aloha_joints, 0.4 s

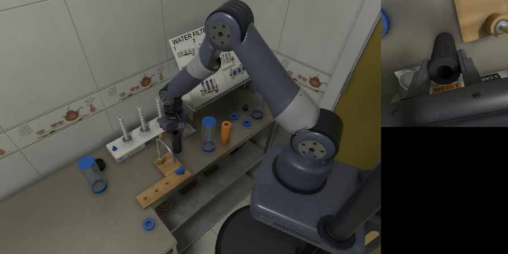R joints 3 53 86 0 41 20, 534 -28 870, 1 0 -100, 40 92 0, 40. Torso joints 571. Base. Camera 141 544 1614, 35 -62 -71, -89 -46 -3
[0.058, 0.931, 1.495, -0.002, 0.708, 0.351, 0.36, 0.571, 0.000, 0.000, 0.000]

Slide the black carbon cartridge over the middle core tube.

[0.058, 0.898, 1.489, -0.002, 0.746, 0.351, 0.28, 0.571, 0.000, 0.000, 0.000]
